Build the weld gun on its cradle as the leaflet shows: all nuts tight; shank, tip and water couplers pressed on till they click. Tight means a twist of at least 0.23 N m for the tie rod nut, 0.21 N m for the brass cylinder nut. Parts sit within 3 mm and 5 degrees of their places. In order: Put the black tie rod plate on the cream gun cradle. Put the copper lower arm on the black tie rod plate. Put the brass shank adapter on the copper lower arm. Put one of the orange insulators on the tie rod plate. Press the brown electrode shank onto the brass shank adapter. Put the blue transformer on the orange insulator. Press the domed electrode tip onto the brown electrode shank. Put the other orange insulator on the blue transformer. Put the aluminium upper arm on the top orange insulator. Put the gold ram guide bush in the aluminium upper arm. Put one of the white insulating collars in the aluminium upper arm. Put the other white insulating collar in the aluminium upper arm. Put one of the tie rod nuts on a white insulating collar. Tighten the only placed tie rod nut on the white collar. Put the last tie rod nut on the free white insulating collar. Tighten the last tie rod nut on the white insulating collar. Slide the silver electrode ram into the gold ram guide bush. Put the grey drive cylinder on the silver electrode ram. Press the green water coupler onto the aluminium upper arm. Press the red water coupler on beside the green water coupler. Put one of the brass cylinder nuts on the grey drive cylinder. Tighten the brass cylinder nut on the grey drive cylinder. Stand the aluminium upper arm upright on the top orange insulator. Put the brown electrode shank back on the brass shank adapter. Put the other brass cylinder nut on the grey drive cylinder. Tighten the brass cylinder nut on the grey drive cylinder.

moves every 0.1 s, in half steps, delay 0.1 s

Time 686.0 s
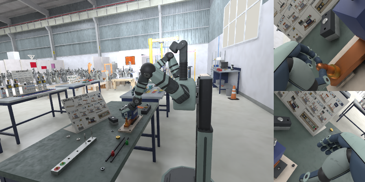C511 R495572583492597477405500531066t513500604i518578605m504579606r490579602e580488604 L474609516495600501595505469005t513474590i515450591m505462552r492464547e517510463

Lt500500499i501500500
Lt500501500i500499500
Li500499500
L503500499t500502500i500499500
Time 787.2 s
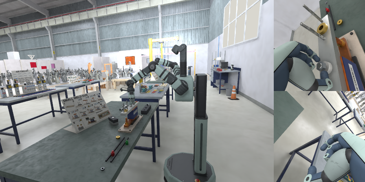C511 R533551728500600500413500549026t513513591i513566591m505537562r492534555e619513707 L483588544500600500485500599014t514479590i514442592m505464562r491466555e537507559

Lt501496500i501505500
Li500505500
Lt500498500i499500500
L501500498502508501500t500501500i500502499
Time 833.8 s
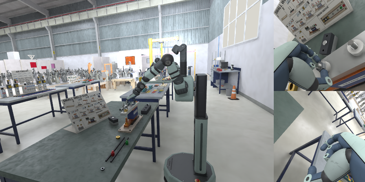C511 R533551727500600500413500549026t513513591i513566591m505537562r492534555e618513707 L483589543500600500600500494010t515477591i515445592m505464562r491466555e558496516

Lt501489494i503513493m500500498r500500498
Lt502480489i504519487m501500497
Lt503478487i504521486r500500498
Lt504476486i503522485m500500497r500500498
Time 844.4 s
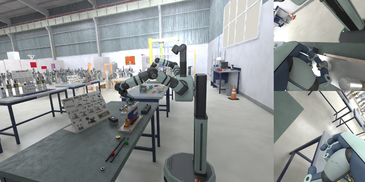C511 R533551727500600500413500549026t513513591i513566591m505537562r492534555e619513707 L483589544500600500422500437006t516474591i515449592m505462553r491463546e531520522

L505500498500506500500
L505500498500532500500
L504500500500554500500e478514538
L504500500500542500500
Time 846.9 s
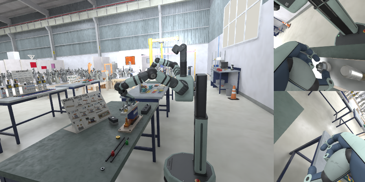C511 R533550727500600500413500549026t513513591i513566591m505537562r492534555e619513707 L483589544500600500415500447016t515480591i514441592m505463558r491466552e529520524

Lt499498500i500502500m500500503r500500502
L501500498t500495500i501505500m500500502
L501500498i501506500r500500501
L500500500i501506500
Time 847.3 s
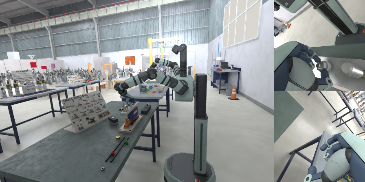C511 R533551727500600500413500549026t513513591i513566591m505537562r492534555e619513707 L483589544500600500415500447010t515477591i515445592m505463562r491466555e529520524

Li500501500
Lt500502499i500501499
Lt500498498i501505498m500500499r500500499
Li501506498m500500498r500500498
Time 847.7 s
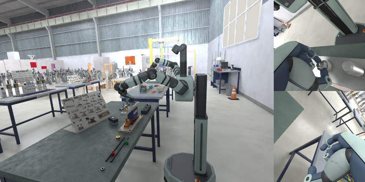C511 R533551727500600500413500549026t513513591i513566591m505537562r492534555e619513708 L482589544500600500415500447008t515476590i515447592m505463562r491466555e529521525

Lt500496498i501507497m500500497r500500498
Lt500495498i501507497r500500498
Lt500494498i501508497m500500498
Lt500493498r500500498
L502500496500504500500i502509496m500500499
L502500496500516500500t501492497i502510495m500500499
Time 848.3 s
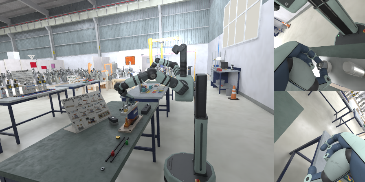C511 R533551727500600500413500549026t513513591i513566591m505537562r492534555e619513707 L483589544500600500415500447006t514474590i515449592m506463559r491466552e529521525

L502500496500528500500t501492496r500499499
L503500495500534500500t501491496i501511494m500500499
L503500495500536500500
L503500495500538500500t500490495i503512493m500500499
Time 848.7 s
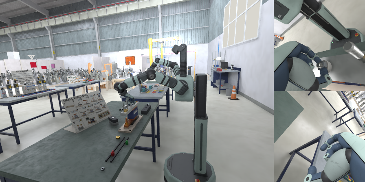C511 R533551728500600500413500549026t513513591i513566591m505537562r492534555e619513708 L483589544500600500406500466006t516474590i515448592m506463558r491465551e528522528

L502500492500536500500
L502502492500522500500t498488494i503514492r500500499
Li500515491m500500499
L501500498500502500500t499486494i499515491
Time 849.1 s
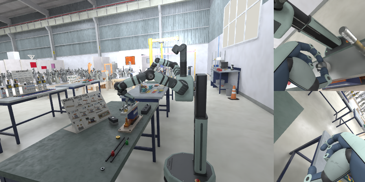C511 R533551727500600500413500549026t513513591i513566591m505537562r492534555e619513708 L483589543500600500401500485005t516474590i519450592m506463557r491465550e526523532

hold
Lt501486493i503516491
hold
Lt501489494i502513492m500500499
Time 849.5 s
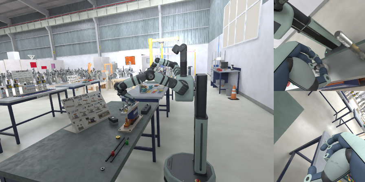C511 R533550727500600500413500549026t513513591i513566591m505537562r492534555e618513707 L483589542501600500401501486004t515472590i515450592m506463556r491465550e526523531

L500500504t500496498i501504498m500500499
L501500503499502502500t499500500i498499500m500500501
L502498505t499502500i497498500m500500501
L500498509502500501500i499498500
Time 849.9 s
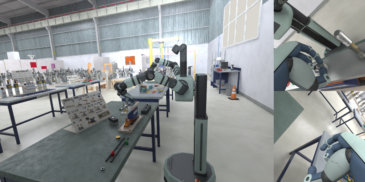C511 R533551727500600500413500549026t513513591i513566591m505537562r492534555e618513707 L483589542500600500401500487003t515472590i516450592m506463556r491465550e526523532

L500498509t500502500i500499500
L502498505t500504501i499498500
L503496506t499507500i498494499m500500502r500500502
Lt499507500i498493499m500500504r500501503
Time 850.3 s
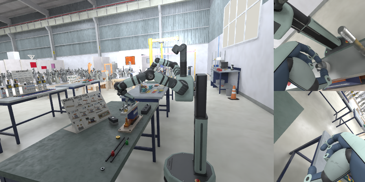C511 R533551727500600500413500549026t513513591i513566591m505537562r492534555e619513707 L483589544500600501401500486009t515476591i515446592m506463556r491465550e526523532

Lt499503500i499495499m500500504r500501504
Lt500499500i500499500m500500503r500501503
L504498497i500501500m500500502r500500502
Lt500499500
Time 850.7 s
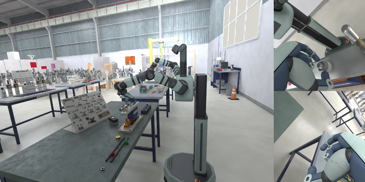C511 R533551728500600500413500549026t513513591i513566591m505537562r492534555e619513708 L483588544500600501401500486016t514480590i514440591m506463561r491466554e526522532

Li500501500r500500501
Lm500500501
L503482499500498500500t500502500i500499500
L502450496500494500500
L500438491500488500500t500501500
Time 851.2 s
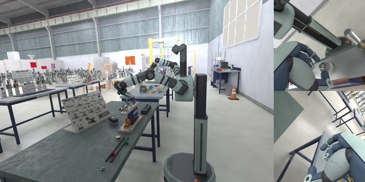C511 R533551727500600500413500549026t513513591i513566591m505537562r492534555e619513708 L483585544500600501401500485016t514480590i514441591m506463562r491466555e527522532

L497452487500478500500
L493470483500468500500
L489480478500462500500
L486482475500456500500
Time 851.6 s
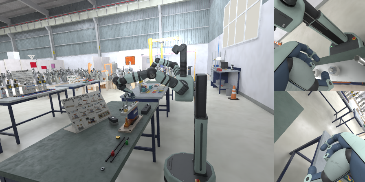C511 R533551727500600500413500549026t513513591i513566591m505537562r492534555e619513708 L481576541500600500406500467016t514481590i514440591m506463562r491466555e529520527

L487478473500450500500
L488476471502446501500
L488476471502446501500
L487478473500450500500
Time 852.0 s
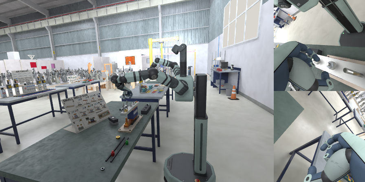C511 R533551727500600500413500549026t513513591i513566591m505537562r492534555e619513707 L478571535500600501425500434016t514481590i514440591m506463562r491466555e531520520

L486482475500452500500
L489486478500456500500
L490488479500462500500
L495490484500472500500
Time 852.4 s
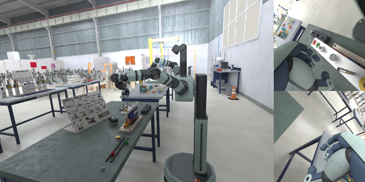C511 R533551727500600500413500549026t513513591i513566591m505537562r492534555e619513708 L474568530500600500453501412016t514481590i514440591m506463562r491466555e534520514

L499494493499486502500
L503498499
hold
hold
